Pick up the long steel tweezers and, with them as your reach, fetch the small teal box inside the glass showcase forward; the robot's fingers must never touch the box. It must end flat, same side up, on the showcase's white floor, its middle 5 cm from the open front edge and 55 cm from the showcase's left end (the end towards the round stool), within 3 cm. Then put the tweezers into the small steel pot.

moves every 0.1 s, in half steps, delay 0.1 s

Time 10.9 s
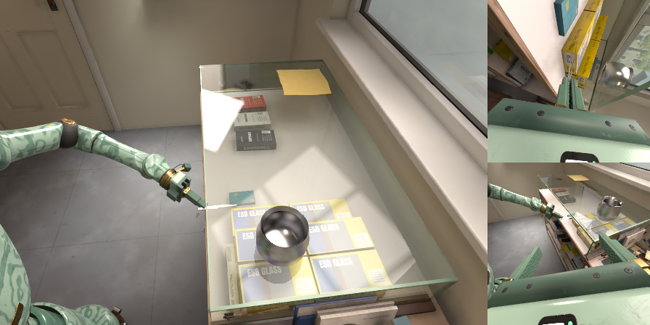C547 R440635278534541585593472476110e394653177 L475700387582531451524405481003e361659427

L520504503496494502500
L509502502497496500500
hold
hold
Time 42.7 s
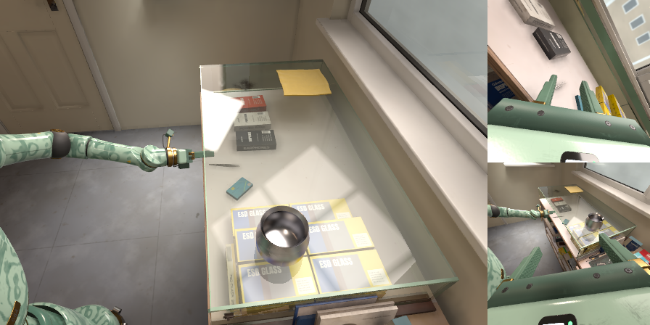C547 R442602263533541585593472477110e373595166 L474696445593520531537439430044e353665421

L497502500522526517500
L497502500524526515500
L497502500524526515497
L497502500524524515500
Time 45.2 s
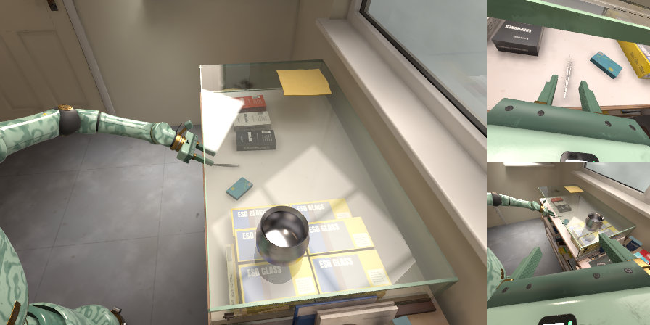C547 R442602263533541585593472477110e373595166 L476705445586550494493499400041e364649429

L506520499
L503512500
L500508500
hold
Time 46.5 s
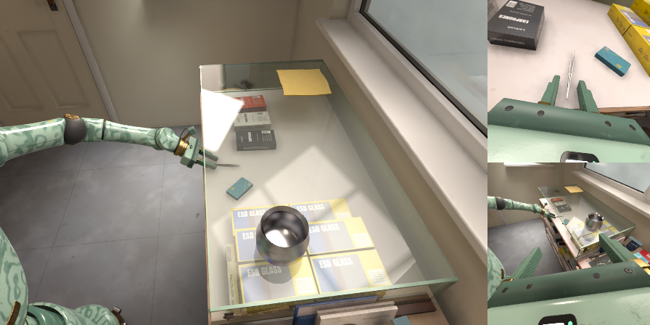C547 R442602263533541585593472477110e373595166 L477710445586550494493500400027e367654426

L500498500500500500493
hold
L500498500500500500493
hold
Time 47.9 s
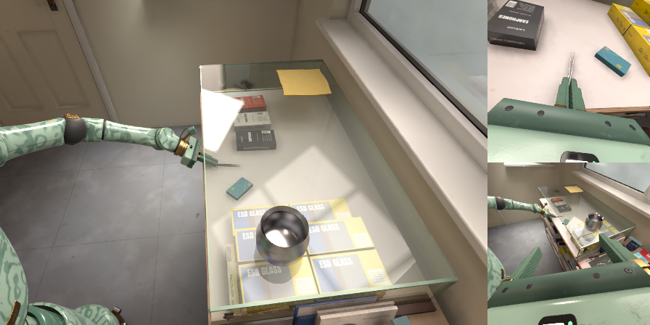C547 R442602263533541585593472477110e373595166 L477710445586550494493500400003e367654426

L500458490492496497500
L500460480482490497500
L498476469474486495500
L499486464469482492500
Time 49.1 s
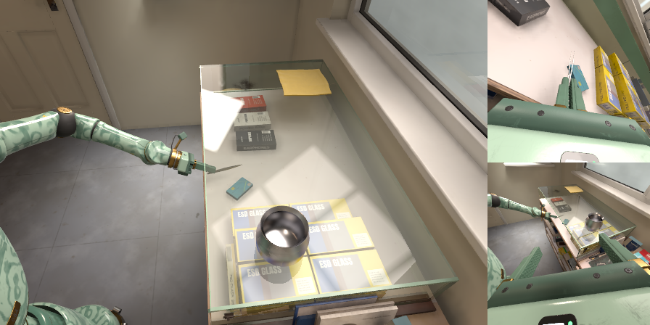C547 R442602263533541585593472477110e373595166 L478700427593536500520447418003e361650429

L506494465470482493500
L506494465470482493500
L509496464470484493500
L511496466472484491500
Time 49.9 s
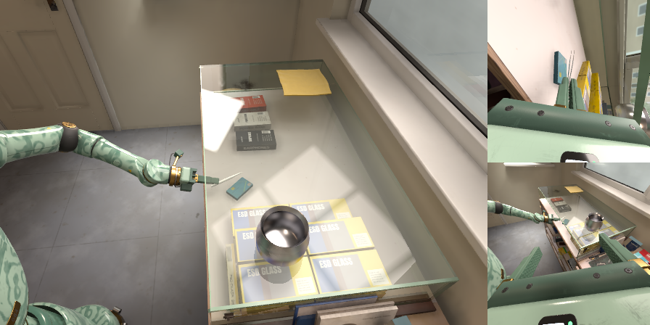C547 R442602263533541585593472477110e373595166 L482699413596528510529417453003e362660423

L518500466472484494500
L518500466472484494500
L520500467473484492500
L520502467473482492500
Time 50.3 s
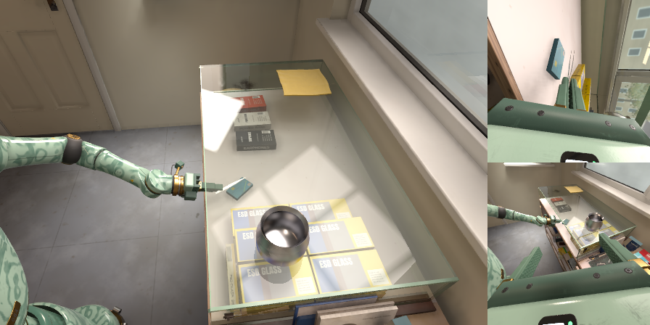C547 R442602263533541585593472477110e373595166 L486700406595526516529408475003e365667417

L521502466473482492500
L521502466473484492500
L518502469475486494500
L512502477481488496500
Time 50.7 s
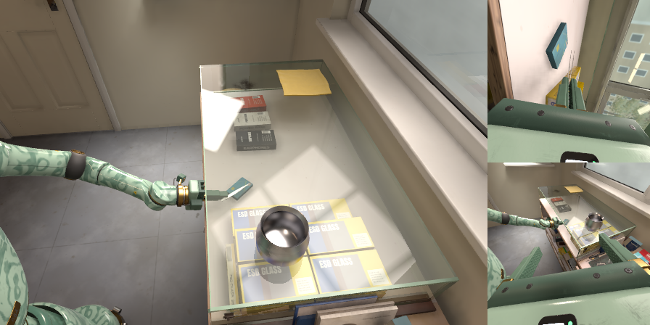C547 R442602263533541585593472477110e373595166 L490700399594525522526404497003e369675408

L509500482488492496500
L504500491494496498500
L502500497496498499500
L501498498
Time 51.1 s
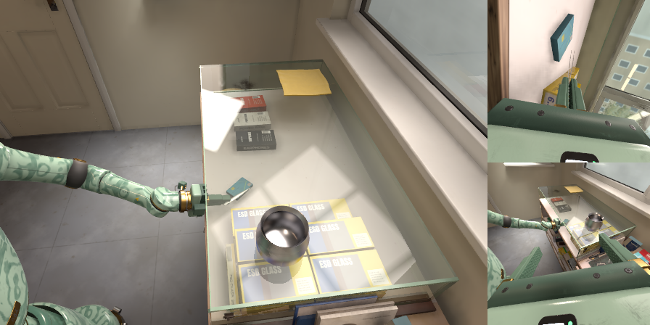C547 R442602263533541585593472477110e373595166 L492701396594525525524403506003e371679402

hold
hold
hold
L501504498500496503500
L504508498499492504500
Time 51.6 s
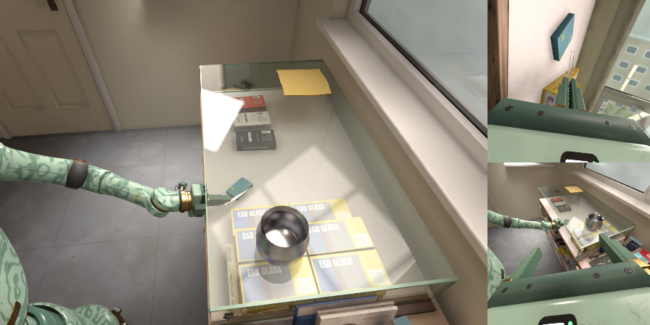C547 R442602263533541585593472477110e373595166 L492701396593525525524403507003e371679402

L504510498498492506500
L504508498498492506500
L504506498498492506500
L502504501499490504500
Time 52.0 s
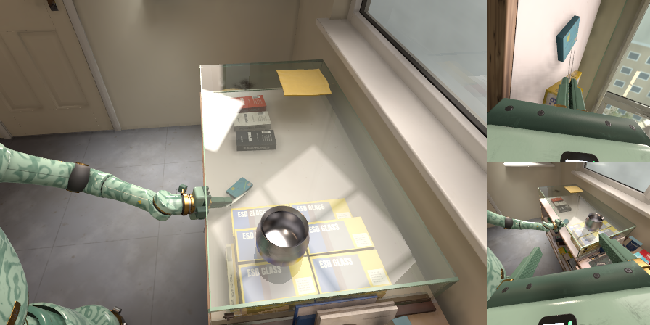C547 R442602263533541585593472477110e373595166 L493703395591530530528404510003e373680399

L498504503499490502500
L494502505500492500500
L487500510
L479498514500498500500
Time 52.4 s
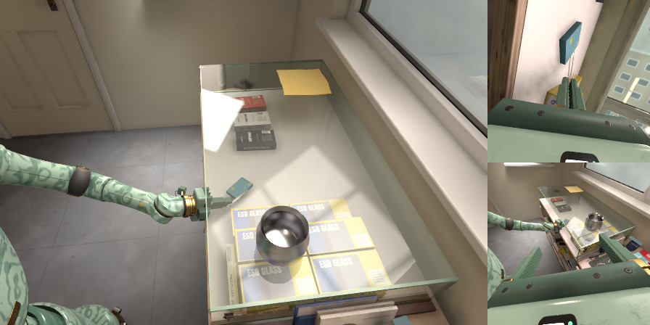C547 R442602263533541585593472477110e373595166 L493704396588531535529405512003e374681396

L473498522
L471498526
L470500527
L467500528
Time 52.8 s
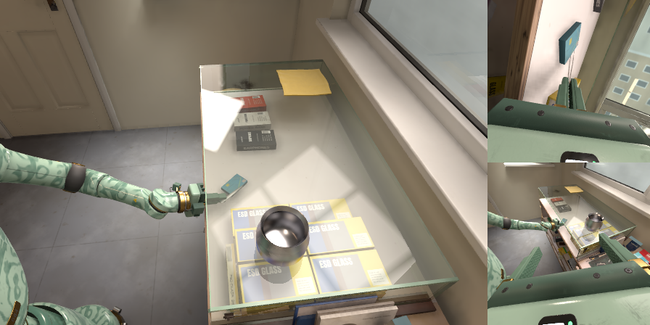C547 R442602263533541585593472477110e373595166 L487704400588531536529405512003e370681399

L466498529
L466498529
L466500529
L467500528e470486530
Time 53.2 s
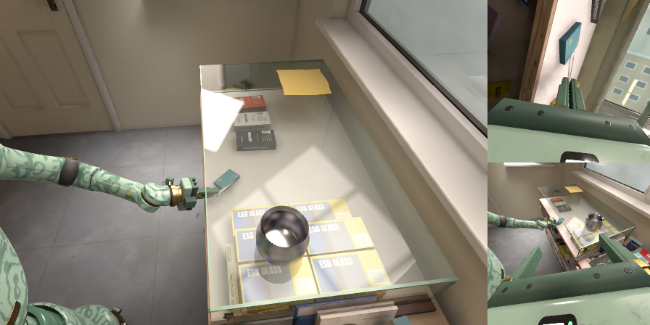C547 R442602263533541585593472477110e373595166 L480704407588531536529405512003e363679405

L471500526
L473500522
L478498519
L482496514
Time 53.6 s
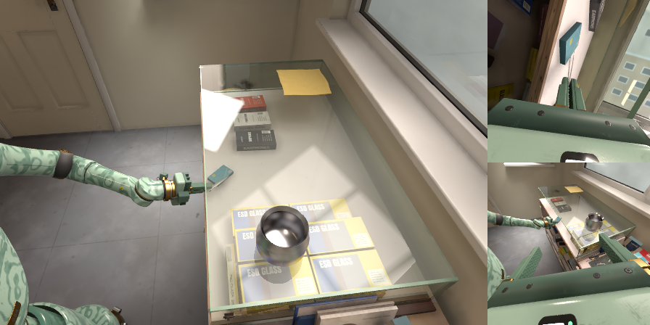C547 R442602263533541585593472477110e373595166 L474704412588531536529405512003e357677410

L495488496
L504482481501500498500
L500476473
L492476474501500498500
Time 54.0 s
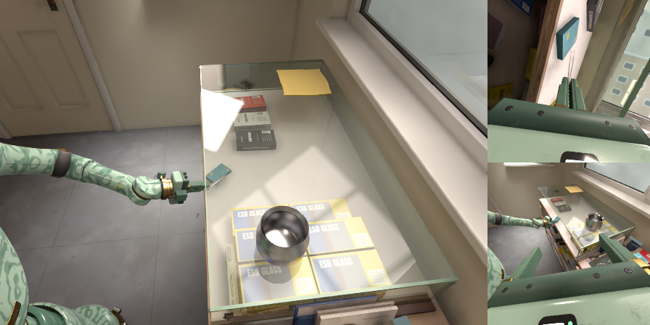C547 R442602263533541585593472477110e373595166 L473701410588530536528405511003e355676411

L490482483500500497500
L494492491
L498496496
hold
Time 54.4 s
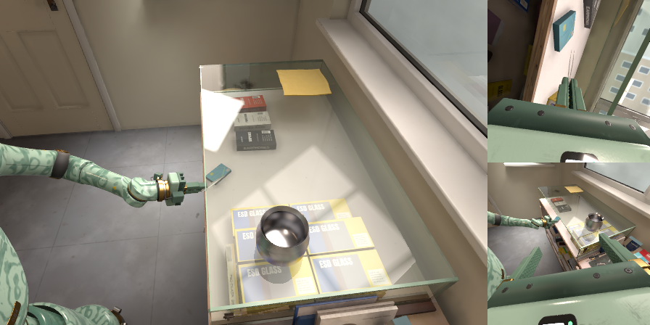C547 R442602263533541585593472477110e373595166 L472698407589529536527404512003e354677410

hold
hold
L494490498495504506500
L486482495489508514500
L482474491486512519500
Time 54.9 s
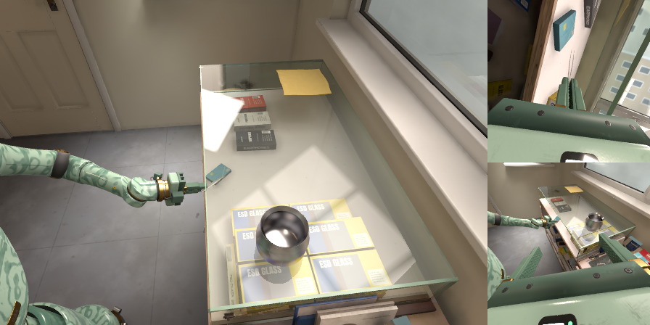C547 R442602263533541585593472477110e373595166 L472698407589531535528405512003e354676411

L478472489485514524500
L477470488484516525500
L477470488482516524500
L477470488482516524500
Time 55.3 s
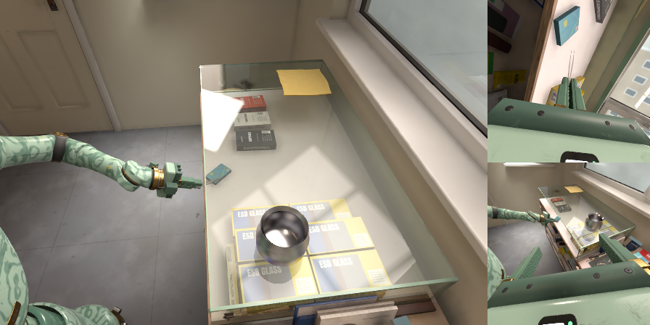C547 R442602263533541585593472477110e373595166 L467692405585547523544412519003e354666421

L475468486482514524500
L475464486481514526500
L475460486479514524500
L476450485478512526500
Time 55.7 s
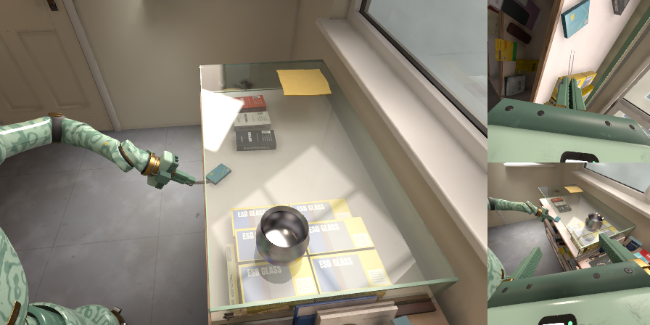C547 R442602263533541585593472477110e373595166 L463686402577563507560424524003e354653429

L478440483476508525500
L482424481473502522500
L486412479473496520500
L492400477474490515500
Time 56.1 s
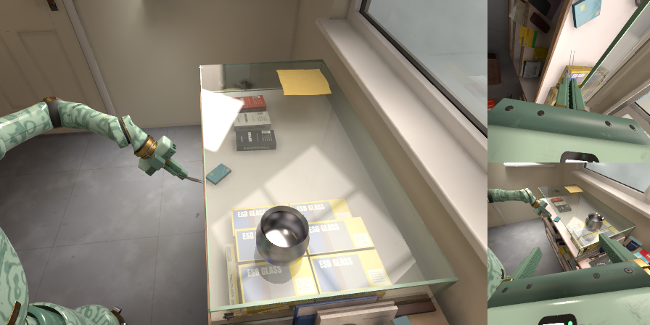C547 R442602263533541585593472477110e373595166 L458673399565575492573440532003e357642433

L500394477474484511500
L508392476474476508500
L518394473476472505500
L534400465478472503500
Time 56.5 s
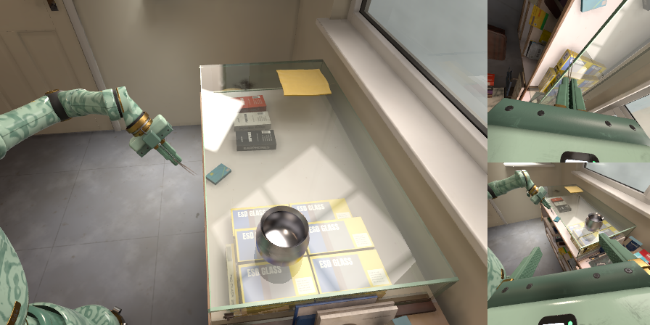C547 R442602263533541585593472477110e373595166 L457652394560578484573454551003e364636433

L545406456477472500500
L560420447477474500500
L569434442477476500500
L578446436477478500500
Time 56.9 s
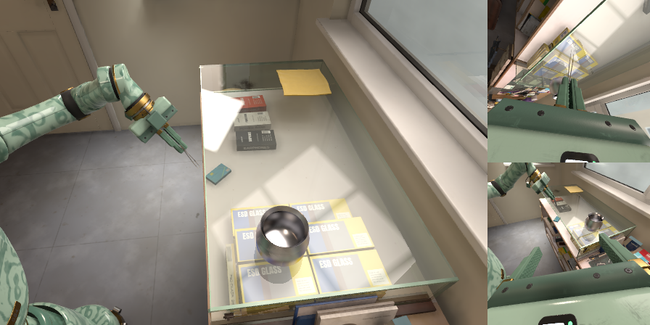C547 R442602263534541585593472477110e373595166 L466633385562577483562466571003e382632428

L582458434478480499500
L585470434480484497500
L588478433481486496500
L591482433482488497500
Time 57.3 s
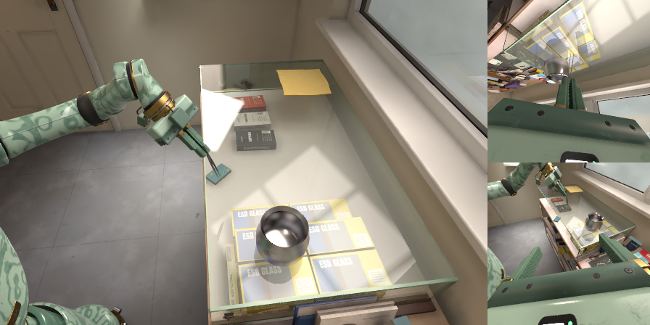C547 R442602263534541585593472477110e373595166 L483624371563575480552479583003e400627415

L591486433482488497500
L591488433482488497500
L589488435481488496500
L585488437484488495500
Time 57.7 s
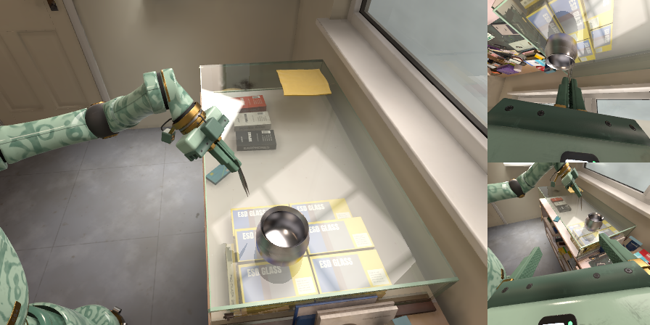C547 R442602263534541585593472477110e373595166 L501621357565572476544490589003e413624398

L579488442484488495500
L560492457488490496500
L542494471492494497500
L522498487495496496500
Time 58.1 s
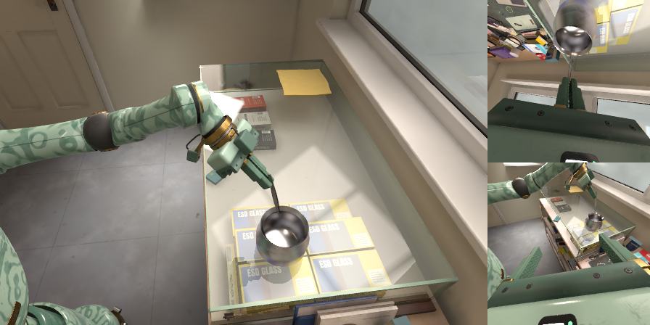C547 R442602262534541585593472477110e373595166 L517619345568568473537500593003e420618381

L512500494
hold
hold
hold
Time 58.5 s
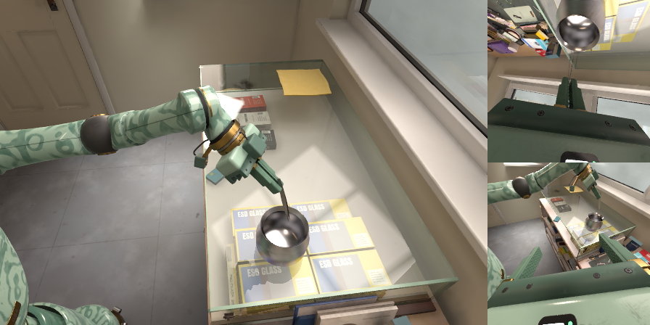C547 R442602263533541585593472477110e373595166 L520619342569567473536501593003e421616377

L503524500
L506552499
L508576499
L508586499
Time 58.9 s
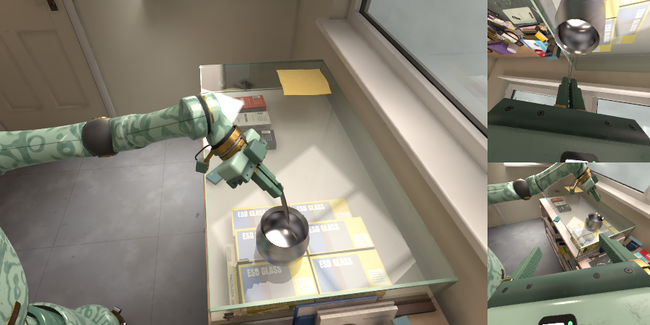C547 R442602262533541585593472477110e373595166 L521624342569567473536501593003e421619378

L507584498
L505574496
L504556495
L502542497
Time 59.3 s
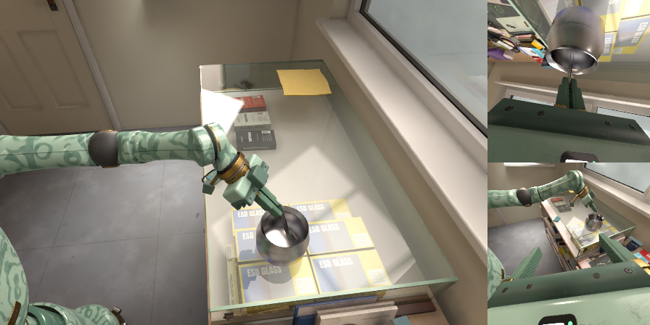C547 R442602263533541585593472477110e373595166 L523641342569567473536501593003e420629378

L501534498
L500528500499500502521
L500516500
hold
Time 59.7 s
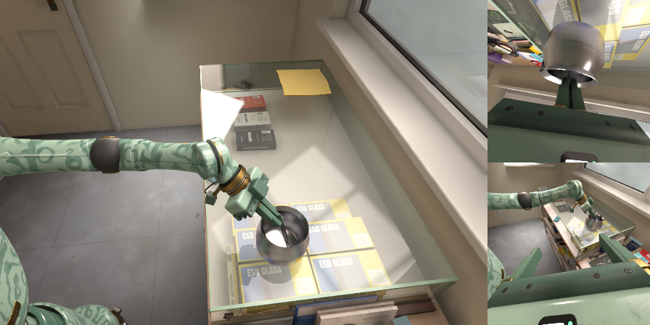C547 R442602263533541585593472477110e373595166 L523649341569567473536501593003e420633378

L497500500
hold
hold
hold
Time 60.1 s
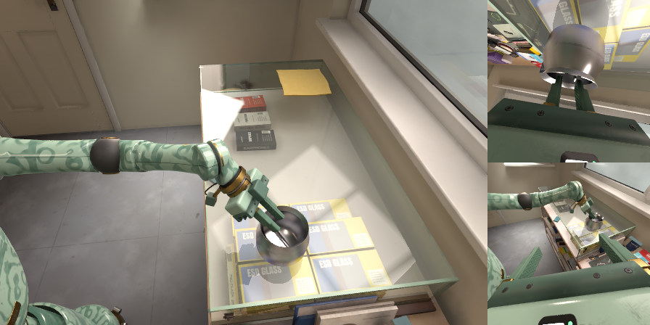C547 R442602263533541585593472477110e373595166 L523650341569567473536502593024e419634378

hold
L484482505
L468466513500500500504
L457452518
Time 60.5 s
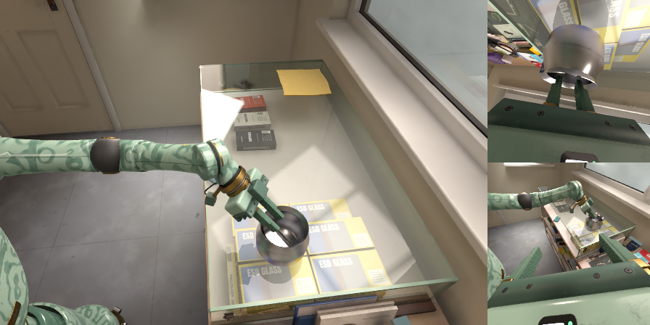C547 R442602262533541585593472477110e373595166 L522649342569567473536502593024e419634379

L454444518500500500508
L455430516
L457426518500502500503
L465438514
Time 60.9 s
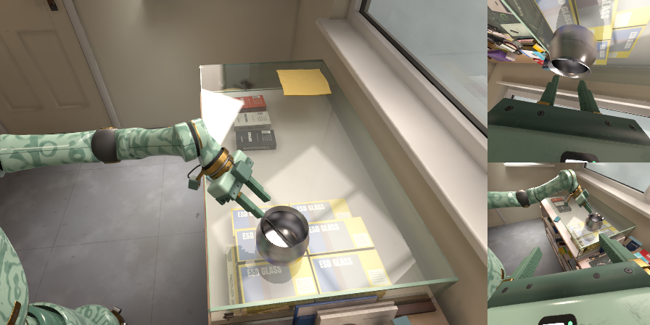C547 R442602263533541585593472477110e373595166 L514637345569567473535502594036e417633388

L476458509502500501500
L488478503
L493488502
L496494502
